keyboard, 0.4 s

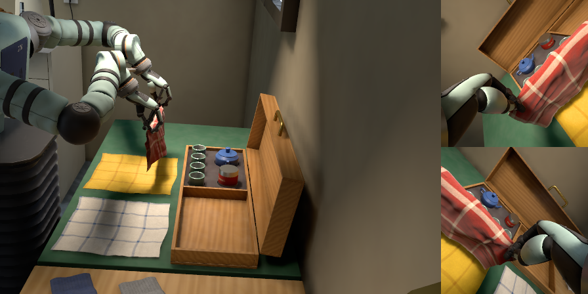R -168 516 1288, 0 100 0, 100 0 -2, 0, tips 9 46 99, 17 31 101, 3 56 104. L -163 516 1492, 0 100 0, -100 0 2, 0, tips 8 -45 102, 17 -32 101, 3 -55 104. Base. Camera 1483, 3 40 92, 100 -8 0

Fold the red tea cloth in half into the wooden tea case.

R> s1 L> s1 B 0 -104 -0.1
